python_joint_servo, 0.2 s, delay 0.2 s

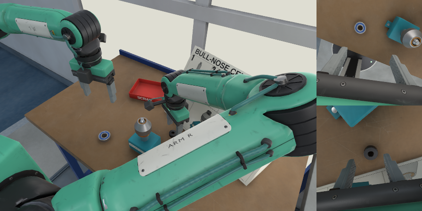R joints -56 132 40 112 103 -61 -88, 534 -302 869, 0 -1 -100, 66 75 0, 54. L joints 107 7 -83 103 -72 95 -83, 428 -91 1056, 0 0 -100, 0 -100 0, 82. Torso joints 553. Base. Camera 47 -446 1480, 66 28 -70, 37 -93 -2
right.servo_j([-0.977, 2.302, 0.696, 1.958, 1.800, -1.069, -1.533])
right.gripper.move(0.054)
left.servo_j([1.864, 0.120, -1.454, 1.789, -1.257, 1.652, -1.442])
left.gripper.move(0.082)
torso.move(0.553)
base.move(0.000, 0.000, 0.000)

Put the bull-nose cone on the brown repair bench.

right.servo_j([-1.043, 2.328, 0.676, 1.949, 1.750, -1.002, -1.502])
left.servo_j([1.864, 0.120, -1.454, 1.790, -1.257, 1.652, -1.441])
